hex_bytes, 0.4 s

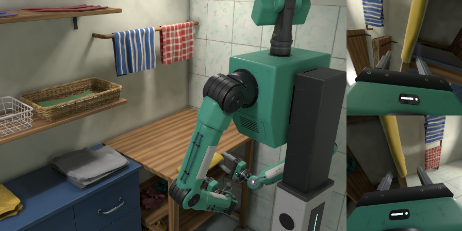R 263 902 1568, -70 -26 66, 20 -96 -17, 70. L 98 903 1392, -71 -26 66, -19 97 18, 70. Base. Camera 894, 0 38 92, 100 0 0

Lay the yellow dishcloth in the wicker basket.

80985D86A8008008006348027AA860800800800634800800800
